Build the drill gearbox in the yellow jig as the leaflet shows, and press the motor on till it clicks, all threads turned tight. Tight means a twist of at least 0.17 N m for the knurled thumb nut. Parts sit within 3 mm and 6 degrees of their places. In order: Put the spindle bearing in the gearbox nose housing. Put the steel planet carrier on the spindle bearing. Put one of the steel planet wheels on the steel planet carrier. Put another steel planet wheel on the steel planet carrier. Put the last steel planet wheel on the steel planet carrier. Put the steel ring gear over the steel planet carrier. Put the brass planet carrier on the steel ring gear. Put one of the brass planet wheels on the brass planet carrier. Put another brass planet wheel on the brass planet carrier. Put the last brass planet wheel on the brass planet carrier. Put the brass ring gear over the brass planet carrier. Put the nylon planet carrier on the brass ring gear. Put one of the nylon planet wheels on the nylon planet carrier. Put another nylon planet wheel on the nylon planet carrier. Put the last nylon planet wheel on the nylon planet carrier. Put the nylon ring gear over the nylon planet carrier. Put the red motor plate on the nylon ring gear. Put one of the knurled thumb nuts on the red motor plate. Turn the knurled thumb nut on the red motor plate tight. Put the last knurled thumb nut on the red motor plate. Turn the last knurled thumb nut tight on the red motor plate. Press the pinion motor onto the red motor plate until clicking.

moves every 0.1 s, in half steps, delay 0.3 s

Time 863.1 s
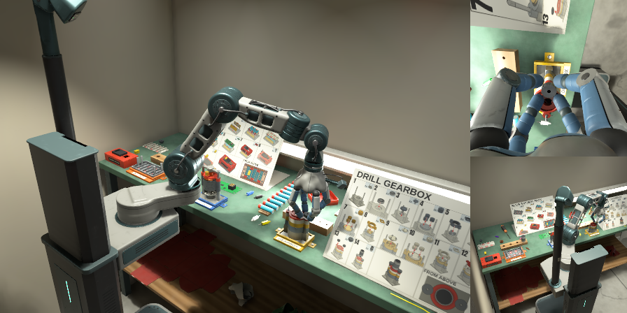C525 R560673508500600500401500484030t500476657i524500657m500525658r476500657e493589527

R500500498500390500500
R500500500502388500500
R500500500502388500500
R498500498500390500500
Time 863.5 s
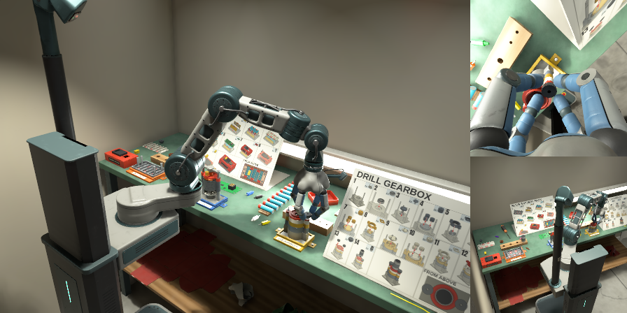C525 R560673508500600500436500423030t500476657i524500657m500525658r475500657e492587524

R500500500500390498500
R500498502500388500500
R500500500500388500500
R500500500500388500500
